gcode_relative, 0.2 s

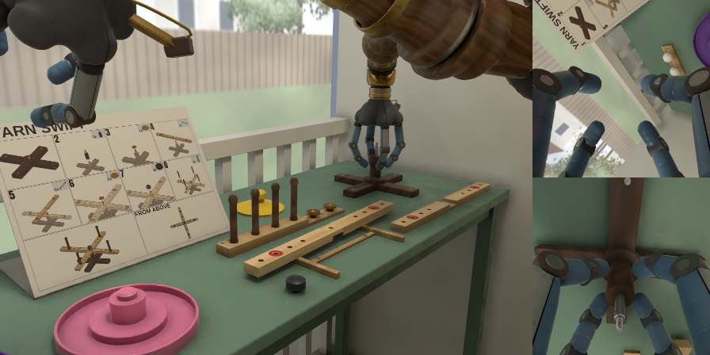R 555 -577 80, 0 0 -100, -68 73 0, 46, tips 0 -33 179, 32 0 179, 0 32 179, -32 0 178. L 504 420 357, 81 0 -58, -57 -14 -81, 70, tips 0 45 179, 45 0 179, 0 -45 179, -45 0 179. Base. Camera -20 666 382, 60 -76 -25, -79 -62 0

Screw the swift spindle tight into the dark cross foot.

T1 G91 G1 X0.0 Y0.0 Z0.0 A0.0 B0.0 C15.3 S45.0
T2 G91 G1 X0.0 Y0.0 Z0.0 A0.0 B0.0 C0.0 S69.8
